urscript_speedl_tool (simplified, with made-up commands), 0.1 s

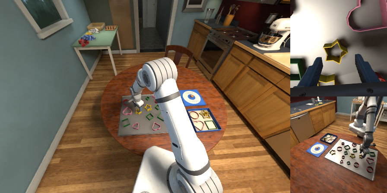R -64 704 485, 1 100 0, -69 0 73, 59. Base. Camera 1517, 0 75 66, 100 0 0

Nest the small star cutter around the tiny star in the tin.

speedl(in_tool([0.009, -0.005, 0.043, 0.01, 0.00, -0.08]), a=5)
rq_move(119)
set_base([0.000, 0.000, 0.00])
